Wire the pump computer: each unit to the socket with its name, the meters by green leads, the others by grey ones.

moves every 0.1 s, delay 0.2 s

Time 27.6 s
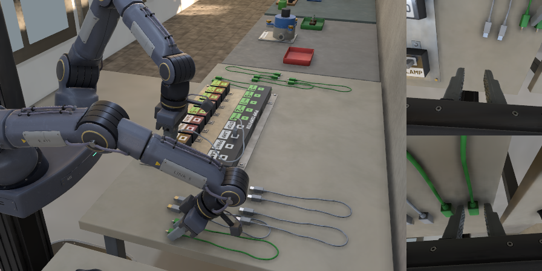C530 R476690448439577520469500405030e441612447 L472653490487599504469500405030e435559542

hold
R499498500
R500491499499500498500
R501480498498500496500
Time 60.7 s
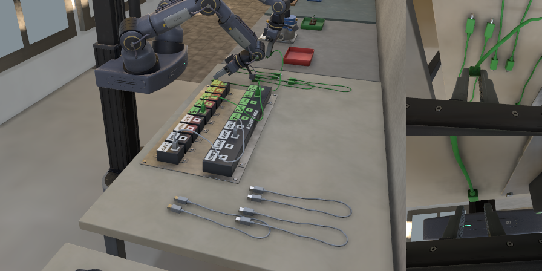C530 R509685696425560529464500407030e499592665 L571667716484599506464500407015e519574748

R499505500
R499502500500500500470
hold
R499500500
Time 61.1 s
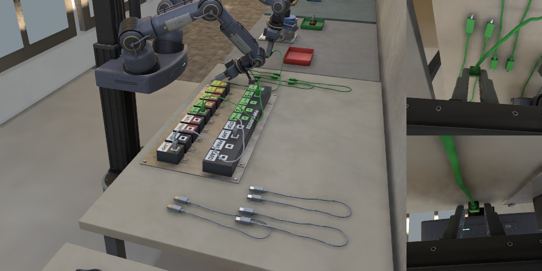C530 R508689696423557528465500406030e501598665 L571667716484599506464500407015e519574748

hold
hold
hold
R499498499500500499500
R500492496500500497500 L497498499500500499500
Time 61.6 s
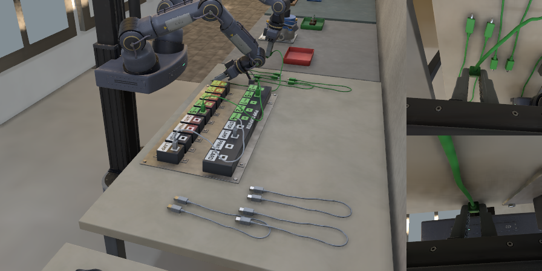C530 R508689696423557528465500406015e502598665 L571667716484599506464500407015e519574748

R501484491500500494500 L494496497499500498500
R503473480500501489500 L491493494499500495500
R505464470500502483500 L488490492498500493500
R507458461499503477500 L483487489497499492500
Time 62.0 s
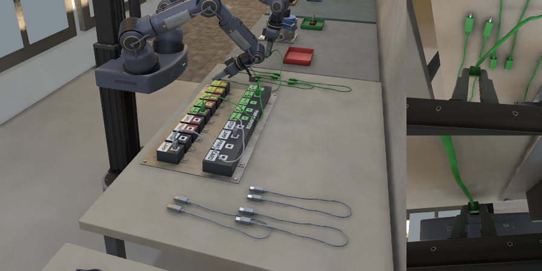C530 R509685693427562528465502406015e500594664 L570666716486599505465500407015e518573748

R509457458498503473500 L479485487496499490500
R510457457498502472500 L477483485496500489500
R510457457497502472500 L476482485495500488500
R511455455495502471500 L476481484495499488500
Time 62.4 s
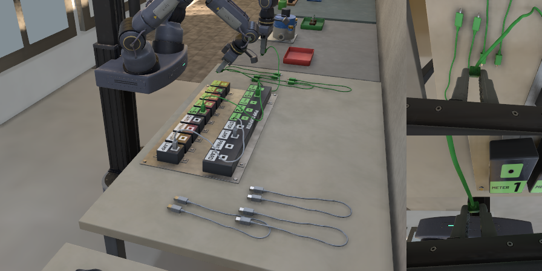C530 R513669678452583530464513408015e484572654 L563661711499600501465500406015e510564750

R511455456494502470500 L475481484495499488500
R511455455492502470500 L475481484495500488500
R511457454491502471500 L476481484496500487500
R512463451490502474500 L476480484496499487500
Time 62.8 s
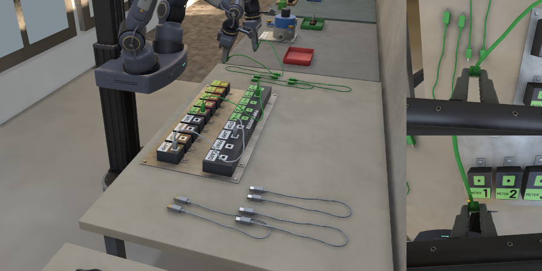C530 R517652662487596526468521407015e458555646 L554654705514599495466500406015e497555753

R511474447490503478500 L475481485495499488500
R511484441489504481500 L475481485495500488500
R509493438489505484500 L476481485496500488500
R509498435488505486500 L477481485496499488500
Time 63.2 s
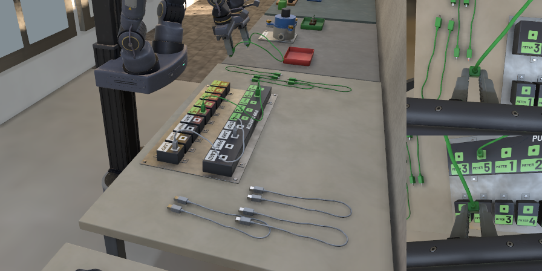C530 R523637638528595512473519406015e437549642 L543646697534593488467500406015e484549755

R509498434487505487500 L478483487496499489500
R509497437487504488500 L481485490496500491500
R508497443487503490500 L486488492497500493500
R506498455490503493500 L490492494498500495500
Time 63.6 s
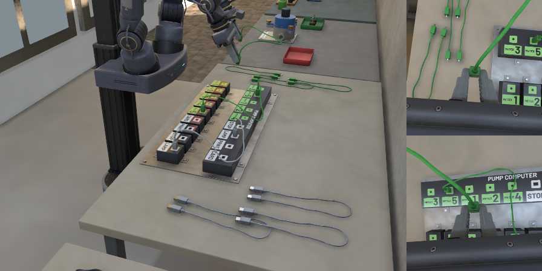C530 R527636614544590496470511405015e434549639 L535639692547587484467500405015e472545757

R503499471493502495500 L494495497499500497500
R502499486 L496497499
hold
hold
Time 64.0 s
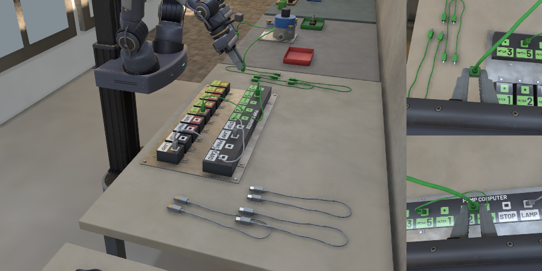C530 R530635594554582482467500405015e436551636 L531636689554582481467500406015e468544757

hold
R499499501
hold
L500499502
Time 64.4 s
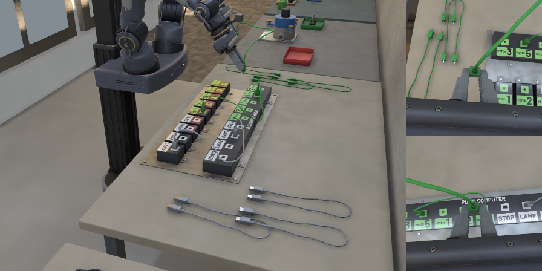C530 R530635594554582481467500405015e436551636 L530636688554582481467500406015e468544757

L500499503
hold
hold
hold
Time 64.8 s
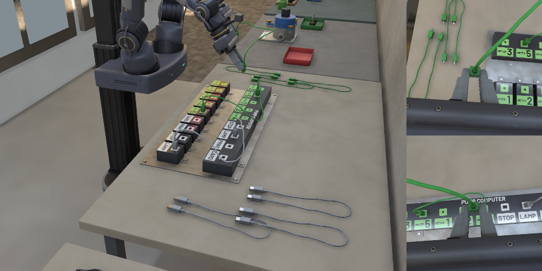C530 R530635593554582481467500405015e436551636 L531635689554582481467500406015e468544758

hold
R500505509 L497504497500500499500
R501513518 L494509491
R504525532499500499500 L489517483
R505535542 L485524476
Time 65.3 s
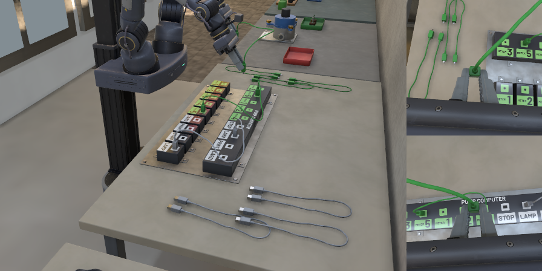C530 R530635594554582481467500405015e436551636 L531635689554582481467500406015e468544757

R506542547 L482530470499500499500
R506546545 L480533467
R507547534 L481535470
R508548524 L483537474
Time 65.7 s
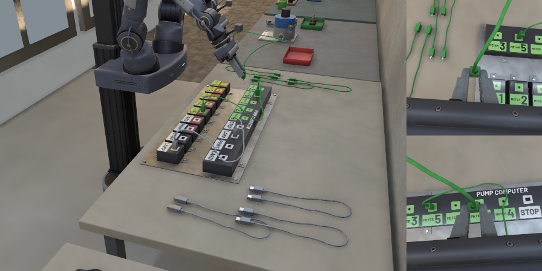C530 R532650610555581481467500405015e444551641 L525646679555581482467501405015e465547742

R511541512 L487538479
R513529504500500499500 L491537485499500499500
R516515498 L494533491
R518505496 L495527496
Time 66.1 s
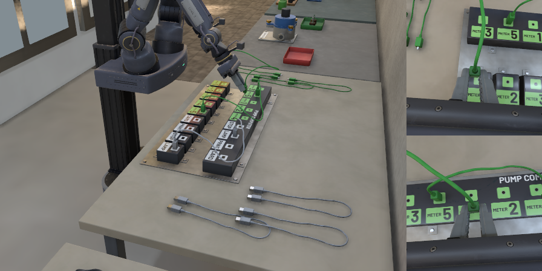C530 R536669620555582481467500405015e462556647 L519661667555581481467500405015e459554722

R514499495 L498516500
R509499498 L499509501
R504498499
hold
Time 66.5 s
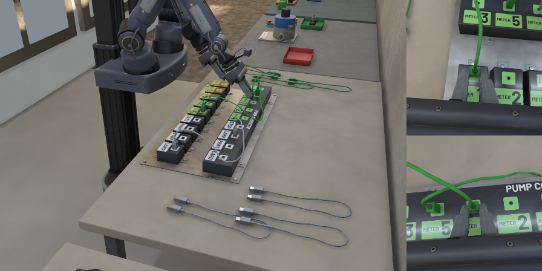C530 R543673619555581481467500406015e468561645 L517673664556580481467500405015e453562711

R500499501
hold
hold
R500501502 L499501502
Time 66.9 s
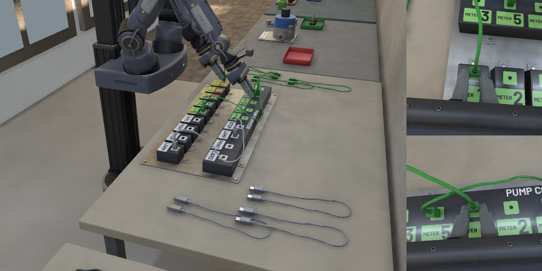C530 R544673618555581481467500406015e469561644 L517674664556581481468500405015e453563710

R500503503 L499503502
R500504503 L499505502
R499505502 L500505502
R499505501 L500505501
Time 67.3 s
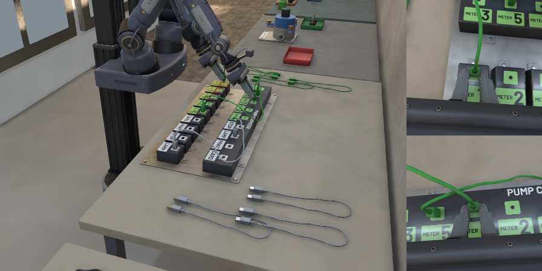C530 R544674618555581481467500406015e470562645 L517674664556581481468500405015e452564709

R499505501 L500505501
R500506501 L500506501
R500508501 L500508501
R500510501 L500509501
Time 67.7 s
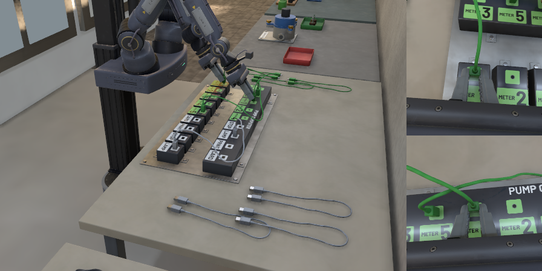C530 R544676619556581481467500406015e471563645 L517676664556580481468500405015e451565707

R500511501 L500510501501500501500
R500513501 L500512501
R500515501 L500513501
R500513501 L500513501
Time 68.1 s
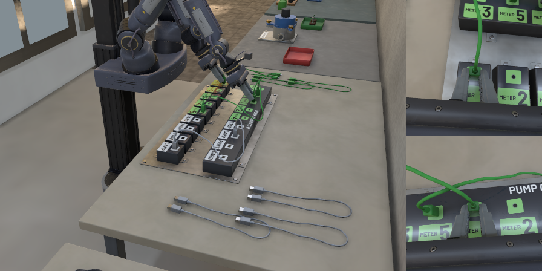C530 R544677619557580480467500406015e472564645 L517677664557580480468500405015e449567705

R500516501 L500516501
R501501500500500501500 L501501500501500501500
R500501501501500502500 L500500501
L500500501
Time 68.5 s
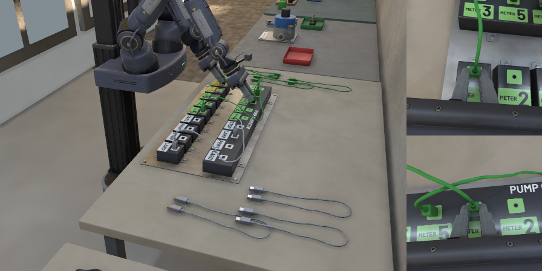C530 R544678619558579480467500406015e473565645 L517678664558579480468500405015e447568704

R500501501
hold
hold
R499499501
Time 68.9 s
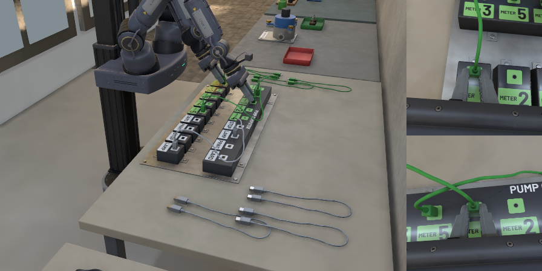C530 R544678619556580481467500406015e472564645 L517678664557580481468501405015e449567706

hold
hold
hold
R499499501500500500515 L500500501500500500515
hold
